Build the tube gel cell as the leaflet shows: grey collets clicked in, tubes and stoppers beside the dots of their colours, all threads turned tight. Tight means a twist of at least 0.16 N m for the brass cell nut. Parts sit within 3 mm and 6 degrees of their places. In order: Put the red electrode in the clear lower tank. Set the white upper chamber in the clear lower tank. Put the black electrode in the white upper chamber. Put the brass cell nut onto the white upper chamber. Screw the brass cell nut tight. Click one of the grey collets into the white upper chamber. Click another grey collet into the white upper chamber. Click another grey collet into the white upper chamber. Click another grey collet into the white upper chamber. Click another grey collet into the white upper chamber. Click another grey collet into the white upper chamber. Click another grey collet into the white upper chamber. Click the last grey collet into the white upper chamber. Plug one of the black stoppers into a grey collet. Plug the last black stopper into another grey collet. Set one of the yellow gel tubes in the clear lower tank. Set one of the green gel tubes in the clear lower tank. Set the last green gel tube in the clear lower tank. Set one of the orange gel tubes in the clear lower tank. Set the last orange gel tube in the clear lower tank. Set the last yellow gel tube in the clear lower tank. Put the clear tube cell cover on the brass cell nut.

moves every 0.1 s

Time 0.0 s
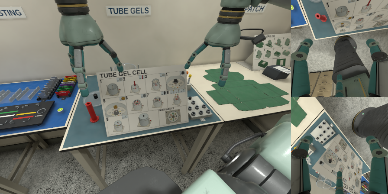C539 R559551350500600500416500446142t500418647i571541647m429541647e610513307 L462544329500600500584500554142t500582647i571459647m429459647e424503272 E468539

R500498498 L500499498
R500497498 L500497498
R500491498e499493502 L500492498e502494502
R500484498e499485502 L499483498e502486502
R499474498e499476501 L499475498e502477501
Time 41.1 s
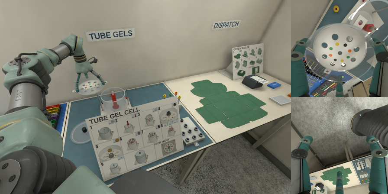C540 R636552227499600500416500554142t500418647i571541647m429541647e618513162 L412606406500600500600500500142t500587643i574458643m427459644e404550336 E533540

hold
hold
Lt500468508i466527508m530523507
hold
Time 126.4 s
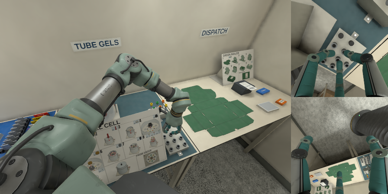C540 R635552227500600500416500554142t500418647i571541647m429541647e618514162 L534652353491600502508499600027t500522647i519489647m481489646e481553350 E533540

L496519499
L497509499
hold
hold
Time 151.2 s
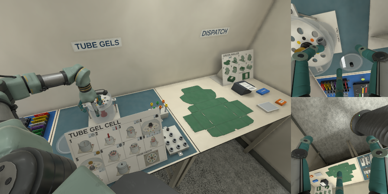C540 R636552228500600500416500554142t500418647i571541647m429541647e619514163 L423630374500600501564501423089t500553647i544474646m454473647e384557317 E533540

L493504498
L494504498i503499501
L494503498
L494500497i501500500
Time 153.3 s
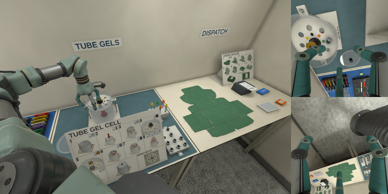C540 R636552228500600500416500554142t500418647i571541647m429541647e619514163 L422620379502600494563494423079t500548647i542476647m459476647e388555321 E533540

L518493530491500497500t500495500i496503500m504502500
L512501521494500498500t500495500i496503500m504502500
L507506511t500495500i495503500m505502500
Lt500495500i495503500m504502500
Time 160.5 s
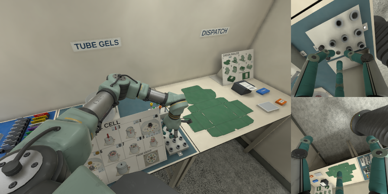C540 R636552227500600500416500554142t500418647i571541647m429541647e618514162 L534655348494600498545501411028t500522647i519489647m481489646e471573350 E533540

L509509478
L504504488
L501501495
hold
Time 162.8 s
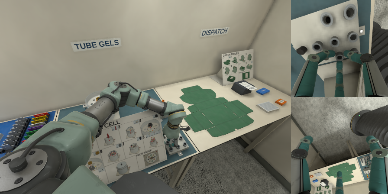C540 R636552227500600500416500554142t500418647i571541647m429541647e618514162 L532664342494600494558499419024t500520647i517489646m482490647e469580349 E533540

Lt500495500m504502500
Lt500495500i496503500m504502500
Lt500499500i500501500m501501500
Lt500496498i496503498m505503497
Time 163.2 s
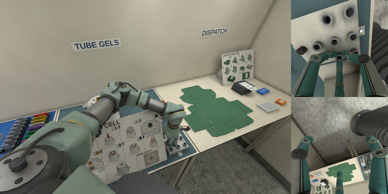C540 R636552227500600500416500554142t500418647i571541647m429541647e618514162 L532664342494600494558498419019t500517647i515491647m484491647e469580349 E533540

Lt500493496i492505495m509506494
Lt500491495i489506494m511507494
L498498500t500492496m510506495
L498492500
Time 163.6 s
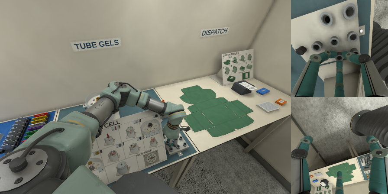C540 R636552227500600500416500554142t500418647i571541647m429541647e618514162 L532664342494600494558498419017t500516646i514492646m486492646e469580349 E533540

L500486500
L506482502
L511480505
L508475510499500499500e505489502
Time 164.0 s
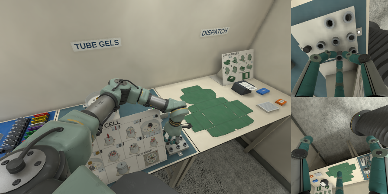C540 R636552227500600500416500554142t500418647i571541647m429541647e618514162 L534658343494600494558498419017t500516646i514491646m486492646e471577349 E533540

L500470516e496485504
L489467529499499498500
L481467542499499497500
L475470553499498496500
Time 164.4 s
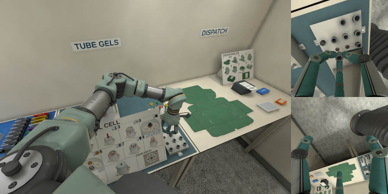C540 R635552227500600500416500554142t500418647i571541647m429541647e618514162 L531648353497600492559496419017t500516646i514491646m486492646e466571351 E533540

L473472558499499496500
L472474559499499496500
L470475558499499497500
L467474555499498496500
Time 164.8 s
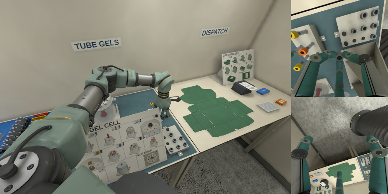C540 R636551227500600500416500554142t500418647i571541647m429541647e618514162 L522639373501600491560492420017t500516646i514491646m486492646e458565352 E533540

L463474553500498496500
L459472549499498496500
L455472545499498496500
L451471540499498496500
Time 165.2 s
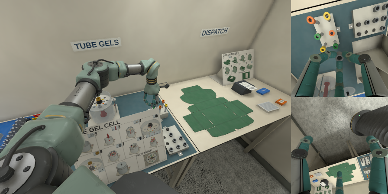C540 R636552227500600500416500554142t500418647i571541647m429541647e618514162 L510631388506599490561488422017t500516646i514491646m486492646e451560353 E533540

L447471535499498496500
L444470529499498496500
L441470523498498495500
L439471516498498495500
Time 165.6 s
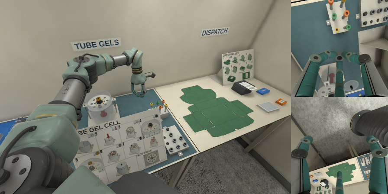C540 R636551227500600500416500554142t500418647i571541647m429541647e618514161 L489620400512599488562483423017t500516646i514491646m486492646e441555351 E533540

L437471510499498496500
L436472503499498496500
L435473498499498496500
L435474493498498496500i491507495
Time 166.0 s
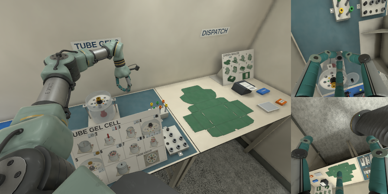C540 R636551227500600500416500554142t500418647i571541647m429541647e619514162 L468611401518598487563479425017t500516646i514491646m486492646e426550347 E533540

L435476489498498497500
L435479486498498497500
L436486484498498497500
L440502483498499497500
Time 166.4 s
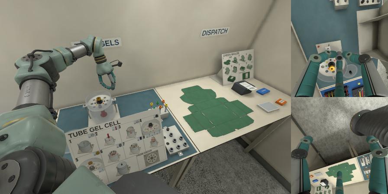C540 R636551227500600500416500554142t500418647i571541647m429541647e619514162 L446605397522596486564475427017t500516646i514492646m486492646e411548340 E533540

L447519484498499497500
L461534488
L476539493
L490534497
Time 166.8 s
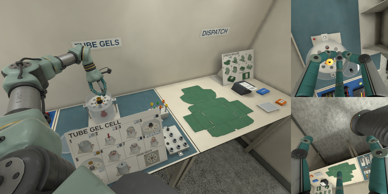C540 R636551227500600500416500554142t500418647i571541647m429541647e619514162 L434616394524596484563472428017t500516646i514492646m486492646e403553335 E533540

L497524498
hold
L500503498
L500499498
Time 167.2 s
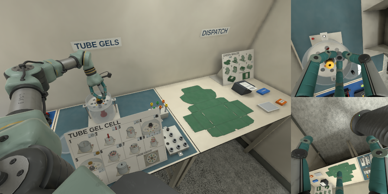C540 R636551227500600500416500554142t500418647i571541647m429541647e619514162 L433621393524596484564472428017t500516646i514492646m486492646e402555334 E533540

Li490505495m508506495
hold
hold
hold
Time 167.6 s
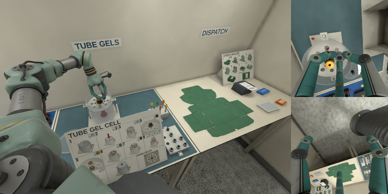C540 R636551227500600500416500554142t500418647i571541647m429541647e619514162 L433621393524596484564472428017t500516646i514491646m486492646e402555335 E533540

L501499498
hold
L501498498
hold
hold
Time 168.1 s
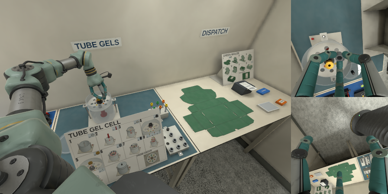C540 R636551227500600500416500554142t500418647i571541647m429541647e619514162 L434621393524596484564472428017t500516646i514491646m486492645e402555335 E533540

L500504499500500499500
L501510498
L501518498
L501522498
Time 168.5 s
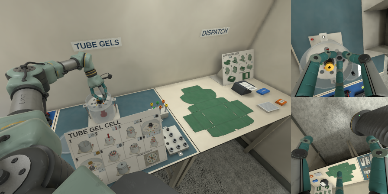C540 R636551227500600500416500554142t500418647i571541647m429541647e619514162 L434624393525596484563472428017t500516646i514491646m486492645e402556335 E533540

L500522498i491507495m509505496
L500517499
L499511499
L499507499
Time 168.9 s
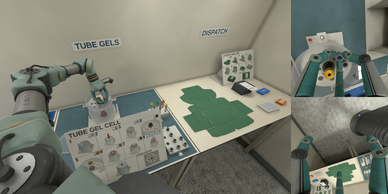C540 R636551227500600500416500554142t500418647i571541647m429541647e619514162 L434631393525596484563471428017t500516646i514492646m486492646e404559335 E533540

L498504499
L498503499
L498502500
L500502499
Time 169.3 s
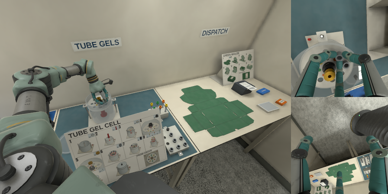C540 R636551227500600500416500554142t500418647i571541647m429541647e619514162 L433632393525596484563472428017t500516646i514492646m486492646e404559336 E533540

hold
hold
hold
Lt500494497i493504496m506504497
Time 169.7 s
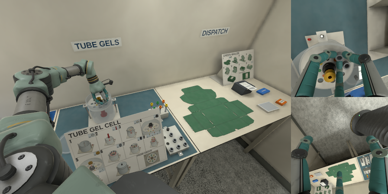C540 R636551227500600500416500554142t500418647i571541647m429541647e619514162 L433633393525596484563472428017t500516646i514492646m486492646e404560336 E533540

Lt500498499i497502499m502501499
Lt500501500i501500500m499500500
Lt500502500i502499500m498499500
Lt500503500i503499500m497498500
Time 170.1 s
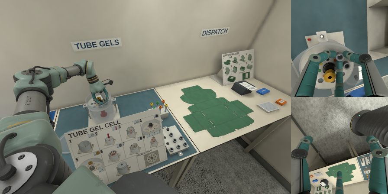C540 R636551227500600500416500554142t500418647i571541647m429541647e619514162 L433633393525595484563471428020t500519647i516491646m484491646e404560336 E533540

hold
hold
hold
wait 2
L501498499t500502500
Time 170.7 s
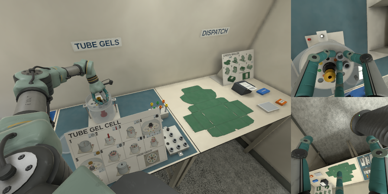C540 R636551227500600500416500554142t500418647i571541647m429541647e619514162 L433633393525595484563471428024t500520646i518490646m483490646e404560336 E533540

L501496499
L501493499
L501490498t500502499
L500488498501499500500t500502500i497501501m502501501
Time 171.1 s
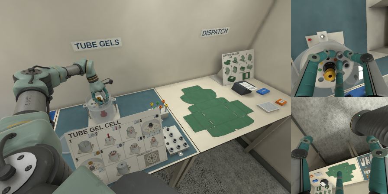C540 R636551227500600500416500554142t500418647i571541647m429541647e619514162 L434632393525595484563471428025t500521646i518490646m482489646e404559336 E533540

L500490498502499501500m502502501
L500492498503499502500t500502501i496502500m503502500
L500495498503500503500i495503500m504503500
L501495499503500504500i495503500m504502500
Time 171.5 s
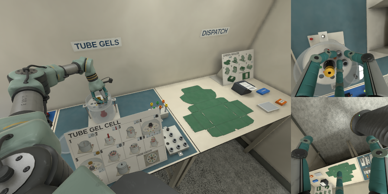C540 R636551227500600500416500554142t500418647i571541647m429541647e619514162 L433629393524596487564474428021t500522646i514492647m485491646e402558334 E533540

L501496499503500504500i495503500m504502500
L501496498504500504500i495503500m504502500
L501497498504500503500i495503500m504503500
L501499498503500503500i495503500m504503500
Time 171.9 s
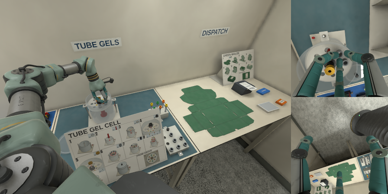C540 R636551227500600500416500554142t500418647i571541647m429541647e619514162 L434629393519598491565480427013t500522646i508495647m489494647e400557333 E533540

L501505498503500503500i495503500m505503500
L502511497502500504500m505502500
L501515497t500501501i498501499
L502515498t500494498i488506492m510505493
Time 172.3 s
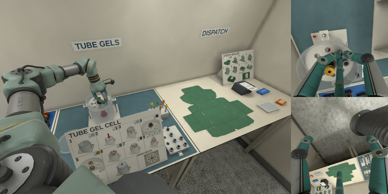C540 R636551227500600500416500554142t500418647i571541647m429541647e619514162 L433630394515599494566485427006t500521646i506499648m494497646e400558333 E533540

L502515498t500483493i475512481m521512484
Lt500474485i464516467m530517472
Lt500480488i467514470m529513475
Lt500486492i472511478m524509482
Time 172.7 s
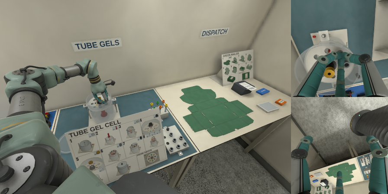C540 R636552228500600500416500554142t500418647i571541647m429541647e619514163 L434632394515599494566486427000t500513643i504503645m495502643e400558334 E533540

Lt500508504i501494502m499495504
L502507497i501494502m501495504
L502501498t500506503i500494502
L502493498t500498499i492499497m505498499
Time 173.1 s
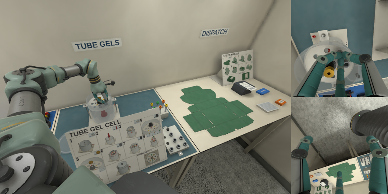C540 R636552228500600500416500554142t500418647i571541647m429541647e619514163 L434631394515599494566485427002t500516645i506502645m495501644e401558334 E533540

L502480499t500486493i477508485m518507487
L502465498t500481489i471513477m525511479
L505450496501499500500t500489494i481507485m517506487
L512444493500497501500t500501500i499497496m500496497
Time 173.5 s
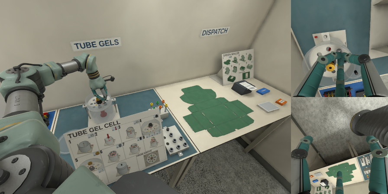C540 R636551227500600500416500554142t500418647i571541647m429541647e619514161 L434622393515599493566485426000t500511643i505502645m495501644e399555331 E533540

L527447489500493502500t500510503i513489501m487489502
L543455486499489502500t500511504i514489502m486489503
L557468484499486503500i512491503m488492503
L563479482499485503500t500503501i506495501
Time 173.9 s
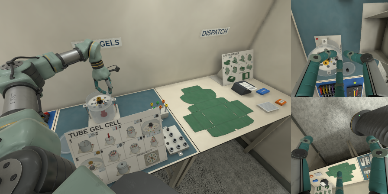C540 R636551227500600500416500554142t500418647i571541647m429541647e619514162 L447606390513599495574487434024t500521646i517491646m483490646e401551334 E533540

L566487479499484503500
L565490476499483503500i500499500e528492518
L565490474499483503500
L564489472499483502500m501500500
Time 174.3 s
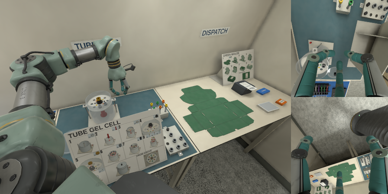C540 R636552227500600500416500554142t500418647i571541647m429541647e619514162 L469603382510599496586489450028t500522646i519489647m481489647e409548339 E533540

L563490470500483502500
L562491468500483502500
L561491466500483503500
L560491464500482502500
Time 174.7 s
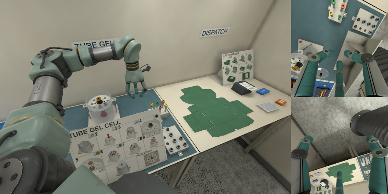C540 R636552227500600500416500554142t500418647i571541647m429541647e619514162 L491600372507600497594492468027t500522646i519489647m481489647e422547346 E533540

L558491462500482502500
L556491460500482502500
L555491458500483502500
L554491456500483502500
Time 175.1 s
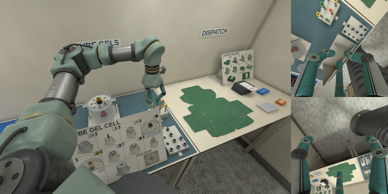C540 R636552227500600500416500554142t500418647i571541647m429541647e619514162 L511597359504600499599495488027t500522646i519489647m481489647e439545351 E533540

L552491455500483502500
L550493454500483502500
L548504454500484502500
L544518456501485502500
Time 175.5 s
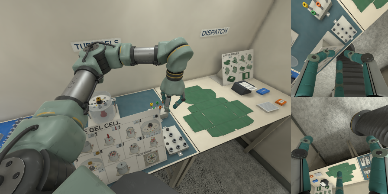C540 R636552227500600500416500554142t500418647i571541647m429541647e618514162 L529596344502600500600498508027t500522646i519489647m481489647e458544352 E533540

L535537464501488501500
L525550473501491501500
L514561484500494500500
L507566491
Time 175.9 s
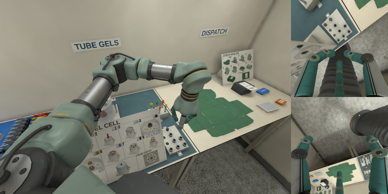C540 R635552227500600500416500554142t500418647i571541647m429541647e618514162 L539611334499600501598500520027t500522646i519489647m481489647e471555352 E533540

L502568496
L500569498
L499568499
L498567499e500547491
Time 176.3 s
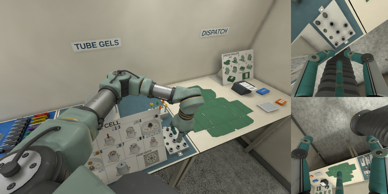C540 R635552227500600500416500554142t500418647i571541647m429541647e618514162 L540635333500600500598500521027t500522646i519489647m481489647e473570350 E533540

L498561499
L498553500
L498538500
L498524500
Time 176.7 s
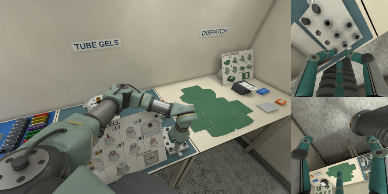C540 R635552227500600500416500554142t500418647i571541647m429541647e618514162 L540654333499600500598500521027t500522646i519489647m481489647e472583347 E533540

L499512500
hold
L499500499
hold
hold
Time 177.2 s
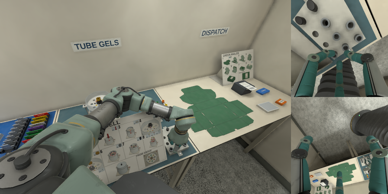C540 R635552227500600500416500554142t500418647i571541647m429541647e618514162 L540658333500600501598500521027t500522646i519489647m481489647e473585347 E533540

hold
hold
L497498501
hold
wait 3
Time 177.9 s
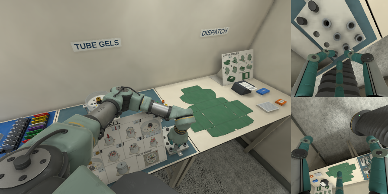C540 R635552227500600500416500554142t500418647i571541647m429541647e618514162 L540657333500600501598500521027t500522646i519489647m481489647e472585347 E533540

Le504490503
Le508479505
Le511469507
Le514465506
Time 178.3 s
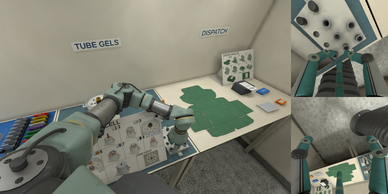C540 R635552227500600500416500554142t500418647i571541647m429541647e618514162 L540657333500600501598500521027t500522646i519489647m481489647e474579348 E533540

Le516466504
Le517467502
Le517465501
Le519466499
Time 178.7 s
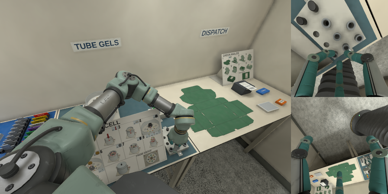C540 R635552227500600500416500554142t500418647i571541647m429541647e618514162 L540657333500600501598500521027t500522646i519489647m481489647e479567349 E533540

Le521465497
hold
Le512485497
hold
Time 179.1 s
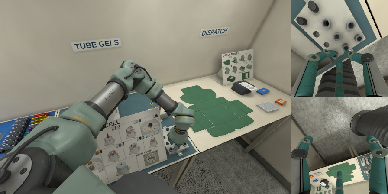C540 R635552227500600500416500554142t500418647i571541647m429541647e618514162 L540657333500600501598500521027t500522646i519489647m481489647e484558349 E533540

hold
hold
hold
L494502498
L490505496
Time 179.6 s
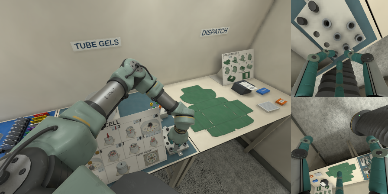C540 R635551227500600500416500554142t500418647i571541647m429541647e618513162 L540657333500600501598500521027t500522646i519489647m481489647e485557349 E533540

L486510495
L485513495
L489513497
L493511498
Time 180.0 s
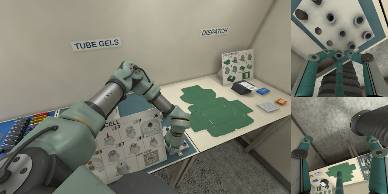C540 R635551227500600500416500554142t500418647i571541647m429541647e618513162 L535661332500600500598500521027t500522646i519489647m481489647e482559349 E533540

L497507499
hold
hold
Lt500496500i496502500m503502500
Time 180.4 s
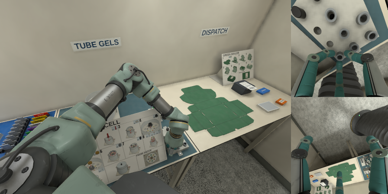C540 R635551227500600500416500554142t500418647i571541647m429541647e618513162 L535663332500600500598500521027t500522646i519489647m481489647e482561349 E533540

Lt500495500i495503500m504503500
Lm504503500
Lt500495500i495503500m504503500
Lt500499500i499501500m501500500
